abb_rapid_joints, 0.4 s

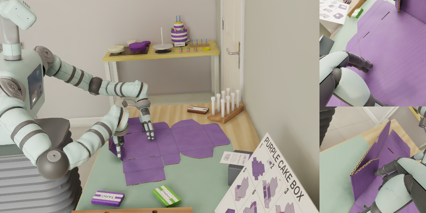R joints 44 50 -41 110 107 -87 -10, 412 -126 848, -3 -7 -100, 0 100 -7, 61, tips 13 -10 103, 13 90 103, 5 37 63. L joints 48 31 -38 86 90 -77 -11, 519 62 813, 2 -3 -100, -28 96 -3, 78, tips 14 1 103, 18 -89 104, 3 -90 105. Torso joints 230. Base. Camera 552 -1316 1533, 2 92 -40, 100 -6 -8
T_ROB_R: MoveAbsJ [44.4,50.0,-41.1,110.5,107.1,-86.7,-9.7], vmax, fine, tool0;
T_ROB_R: g_MoveTo 60.8;
T_ROB_R: Set_thumb [12.7,-10.3,103.0];
T_ROB_R: Set_index [12.6,89.6,103.5];
T_ROB_R: Set_middle [5.3,36.7,62.5];
T_ROB_L: MoveAbsJ [48.5,31.2,-38.1,85.9,90.3,-77.1,-11.3], vmax, fine, tool0;
T_ROB_L: g_MoveTo 78.0;
T_ROB_L: Set_thumb [14.1,1.2,103.5];
T_ROB_L: Set_index [17.8,-89.0,104.3];
T_ROB_L: Set_middle [3.5,-90.0,105.2];
Set_torso [230.3];
Set_base [0.0,0.0,0.0];

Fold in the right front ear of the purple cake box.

T_ROB_R: MoveAbsJ [40.2,55.9,-33.2,108.4,107.6,-83.4,-23.0], vmax, fine, tool0;
T_ROB_R: g_MoveTo 52.8;
T_ROB_R: Set_thumb [12.7,-1.2,103.0];
T_ROB_R: Set_index [12.9,84.3,104.1];
T_ROB_R: Set_middle [5.3,35.8,62.5];
T_ROB_L: MoveAbsJ [48.8,30.5,-39.1,84.1,90.0,-77.8,-11.4], vmax, fine, tool0;
T_ROB_L: g_MoveTo 80.5;
T_ROB_L: Set_thumb [16.3,6.5,103.1];
T_ROB_L: Set_index [17.8,-89.1,104.2];
T_ROB_L: Set_middle [4.4,-95.6,105.4];
Set_base [0.0,0.1,0.0];
